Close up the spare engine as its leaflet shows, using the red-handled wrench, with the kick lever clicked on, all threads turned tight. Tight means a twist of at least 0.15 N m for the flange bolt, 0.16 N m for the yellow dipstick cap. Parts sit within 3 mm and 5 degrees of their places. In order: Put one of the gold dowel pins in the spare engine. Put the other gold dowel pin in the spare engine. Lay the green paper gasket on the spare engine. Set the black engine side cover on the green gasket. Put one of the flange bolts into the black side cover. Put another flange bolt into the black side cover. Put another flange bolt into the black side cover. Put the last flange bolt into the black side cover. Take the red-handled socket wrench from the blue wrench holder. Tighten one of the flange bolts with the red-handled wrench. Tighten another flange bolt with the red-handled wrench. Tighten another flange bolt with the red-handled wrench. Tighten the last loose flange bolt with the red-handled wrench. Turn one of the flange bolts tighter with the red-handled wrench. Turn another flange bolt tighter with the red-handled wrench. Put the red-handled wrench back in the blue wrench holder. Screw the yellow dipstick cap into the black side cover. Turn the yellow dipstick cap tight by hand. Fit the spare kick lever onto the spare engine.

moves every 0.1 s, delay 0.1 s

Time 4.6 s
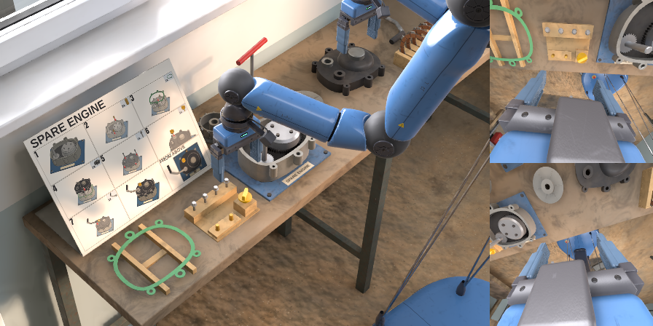C545 R563796652500600500578500562094e632761619 L488815559500600500578500562094e564771539

hold
B502501503
B508502511
B515504522
B522506531
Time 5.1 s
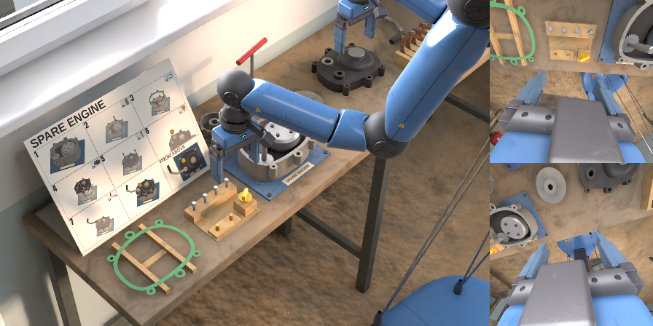C545 R559796651500600500577500564094e630761620 L487815557500600500577500564094e563771538

B526508537
B529508540
B528508540
B525508537
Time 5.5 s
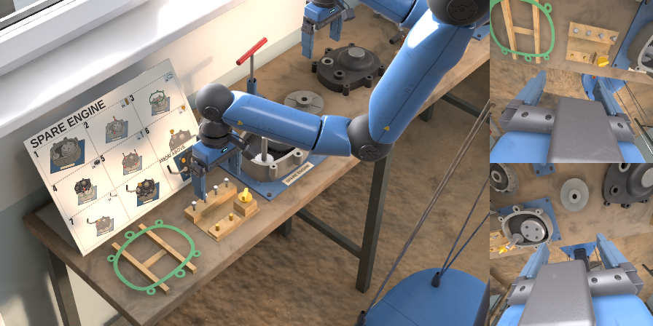C545 R537796648500600500569500572094e613761624 L476816545500600500569500572094e556771536

B520506531
R503498498 B514504522
B507502511
hold
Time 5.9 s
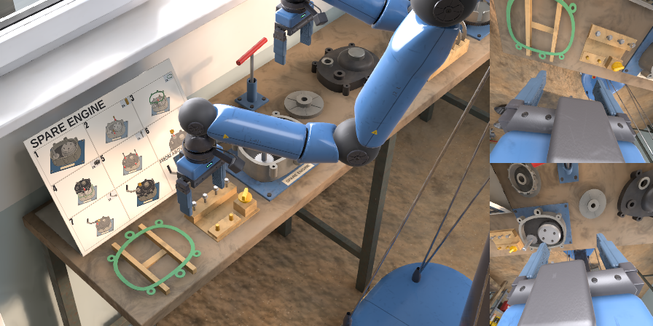C545 R521796643500600500563500578094e597761626 L470816535500600500563500578094e549771533

hold
R511501511500504500500 L504508504500514500480 B500500500
R520505524500508500500 L505519508500530500460
R528509535500511500500 L505527511500541500460
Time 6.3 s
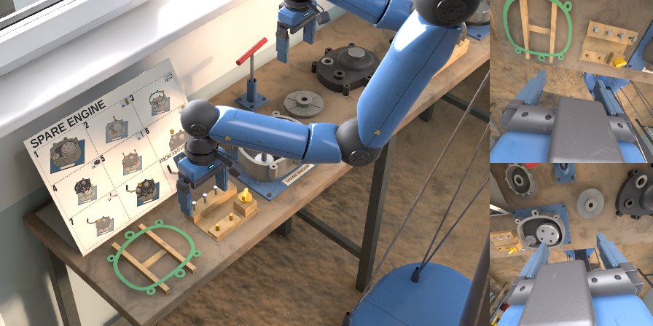C545 R525797646500600500566500575094e598761627 L471818536500600500574500567094e549771533

R536511541500513500500 L506531513500548501460
R542512543500515500500 L508532514500551501460
R546511542500516500500 L509532514500551500460
R548511539500516500500 L508532513500551500470
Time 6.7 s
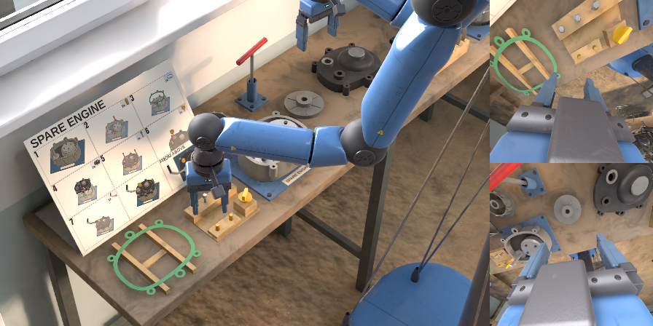C545 R541802664500600500580500560094e609766631 L473832542500600500600500500054e553772534

R548511537500515500500 L508531512500549501500
R548511536501515500500 L506525510500541501500
R550512535501515499500 L504519508500530500500
R551512533500515499500 L502510504500516500500
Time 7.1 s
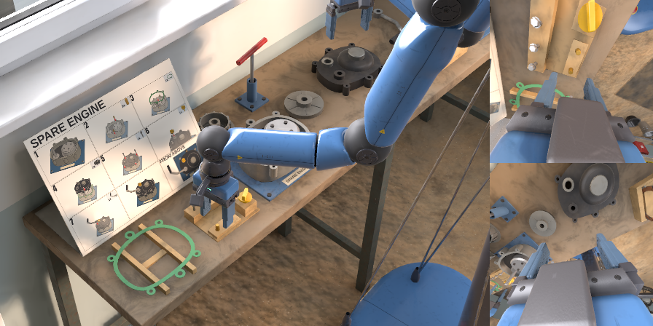C545 R563807681499600500592501539094e621770633 L477845547500600500578500438048e555772535

R552511531500515500500
R553511528501515500500 L501499500500501500500
R551510525501515499500 L501499500
R542508518500512499500
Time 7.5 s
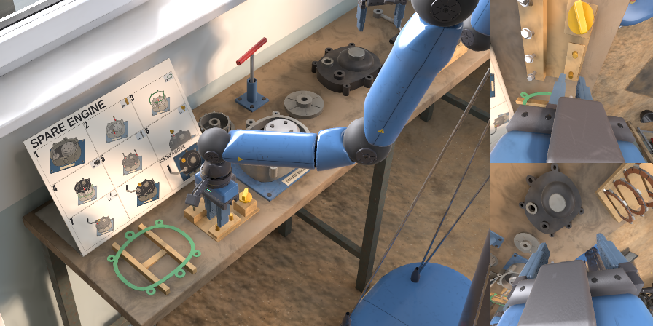C545 R586812695499600500599501516094e631773633 L477846548500600500572500430024e554772535

R529506511500508499500
R514503506
hold
hold
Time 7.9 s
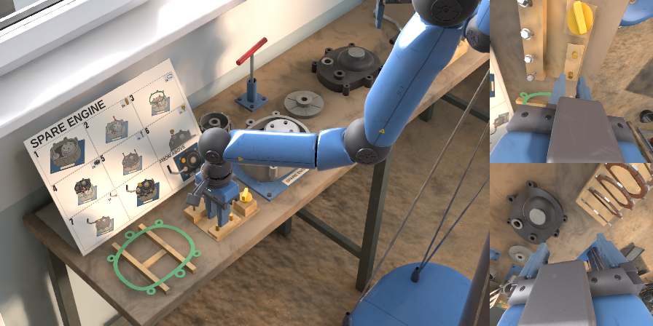C545 R596814699500600499600500506094e635773632 L477846548500600500572500430024e555772535

hold
hold
hold
L500507500
L499514500
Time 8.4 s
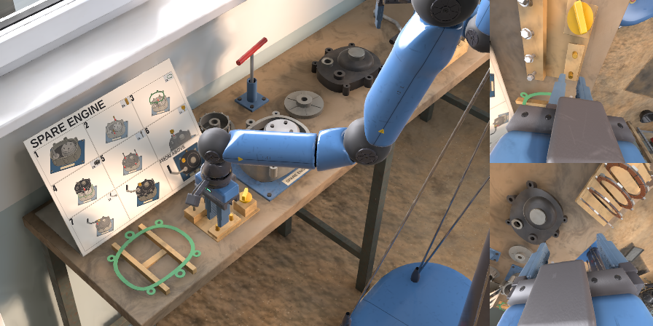C545 R596814699500600500600500506094e635773632 L477846548500600500572500431024e555772535

L499514500
L499512500
L500507500
hold
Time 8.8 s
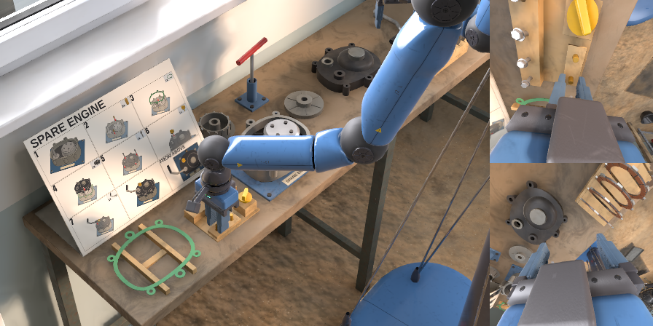C545 R596814699500600500600500506094e635773632 L477853548500600500572500431024e553772536

hold
L500499500501500500476
hold
hold
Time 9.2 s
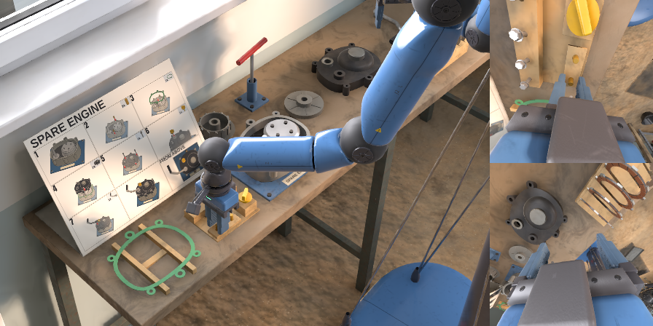C545 R596814699500600500600500506094e635773632 L477853548500600501572500431024e553772536

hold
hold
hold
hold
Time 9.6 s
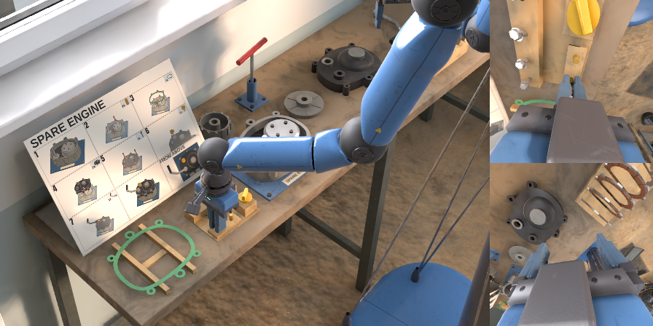C545 R596814699500600500600500506094e635773632 L477853548500600501572501431008e553772536

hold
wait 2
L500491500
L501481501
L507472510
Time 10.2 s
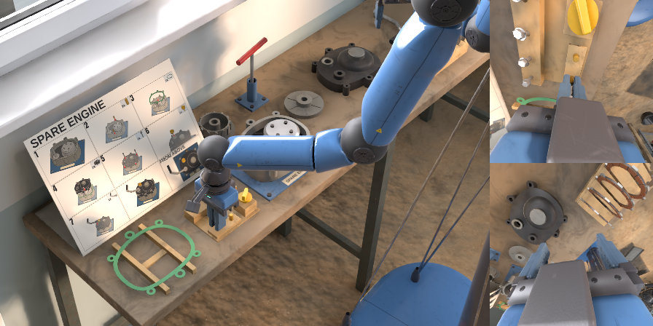C545 R596814699500600500600500506094e635773632 L477850548500600501572501431009e553772535

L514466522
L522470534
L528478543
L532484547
